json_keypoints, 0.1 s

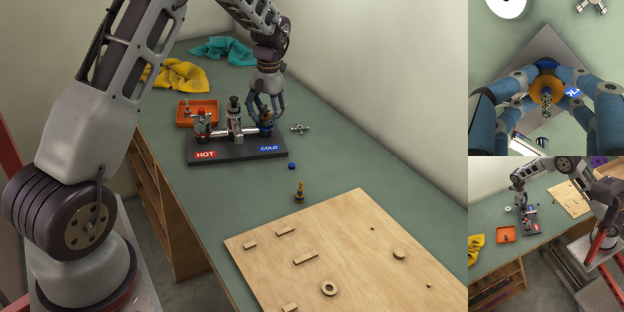R 830 297 82, -1 0 -100, 50 -87 0, 17, tips 20 -15 146, 18 18 146, -18 17 145, -18 -16 146. Base. Camera 348 -484 690, 34 69 -64, 90 -44 -1
{"arm": {"points": [831.1, 296.8, 201.8, 820.9, 312.5, 81.9, 839.3, 280.6, 81.8], "thumb": [19.7, -15.2, 146.1], "index": [18.4, 17.7, 145.6], "middle": [-18.4, 17.1, 145.4], "ring": [-18.4, -16.1, 145.7]}, "base": [0.0, 0.0, 0.000]}

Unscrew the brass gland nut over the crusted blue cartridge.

{"arm": {"points": [830.9, 297.2, 201.8, 820.7, 302.3, 81.9, 839.5, 290.7, 81.8], "thumb": [18.5, 6.3, 135.4], "index": [18.4, -12.1, 130.8], "middle": [-18.4, -10.6, 131.5], "ring": [-18.4, 13.5, 130.8]}, "base": [0.1, 0.0, 0.000]}
